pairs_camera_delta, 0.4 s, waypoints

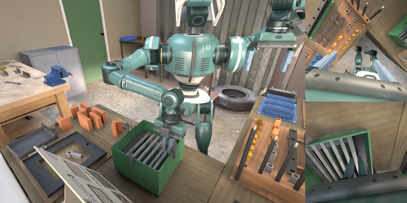R 58 183 626, -5 93 37, 84 24 -48, 11. L 410 -124 592, 2 88 48, -99 -5 14, 110. Base. Camera 574, -2 -88 -48

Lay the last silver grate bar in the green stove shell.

R: position x=+0 y=+9 z=+4 rotation rx=-0.1 ry=+0.0 rz=+0.1 grip=-11 | L: position x=+0 y=+0 z=+0 | base forward=+0 left=+0 turn_left=+0.0
